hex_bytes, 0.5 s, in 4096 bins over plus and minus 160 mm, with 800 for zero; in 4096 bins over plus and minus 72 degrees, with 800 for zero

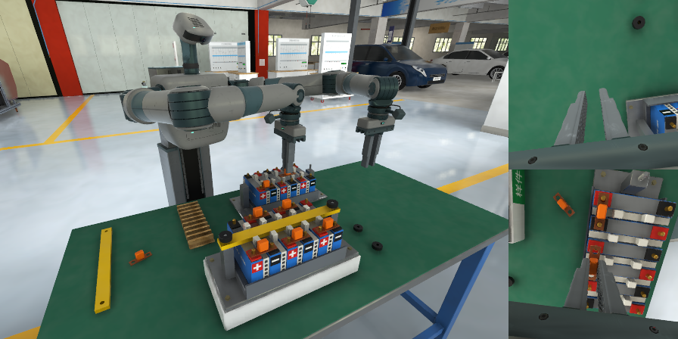R 115 375 813, 0 100 0, -42 0 91, 13. L 408 361 824, 0 100 0, -91 0 -42, 21. Base. Camera 538, -1 42 91, 100 2 0

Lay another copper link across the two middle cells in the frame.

7FD8178F3800800800FFF800800800800800800D45800800800
